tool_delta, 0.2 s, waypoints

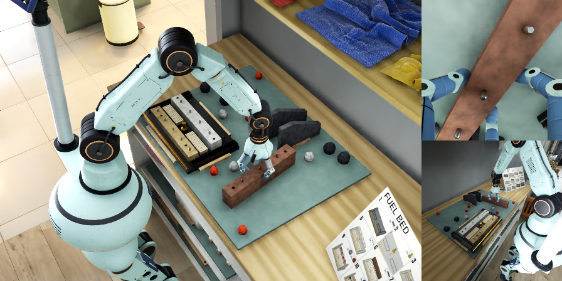R 97 1363 1173, 0 100 0, -64 0 77, 63, tips 0 -40 147, 34 20 147, -34 20 147. Base. Camera 1436, -3 72 69, 100 5 0

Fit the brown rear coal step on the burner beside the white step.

R500500500500500500490t500502499i499499499m501499499 B500500500
